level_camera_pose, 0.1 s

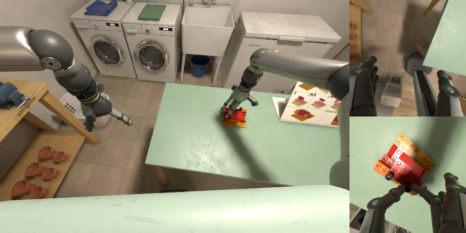R 340 633 494, -1 100 -1, -81 -1 -59, 10, tips 0 -14 144, 23 83 143, 0 13 146, -23 77 145. L -258 470 285, 0 100 0, 100 0 4, 126, tips 0 76 145, 23 -74 147, 0 -74 147, -23 -74 147. Base. Camera 1530, 0 83 56, 100 0 0
R585658373499600499419499441010t500500500i500500500m500500500r500500500 L436618321500600500600500504126t500500500i500500500m500500500r500500500 B500500500

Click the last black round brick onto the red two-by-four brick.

R585660374498600499419498441000t500510496m500482492 L436618322500600500600500504126
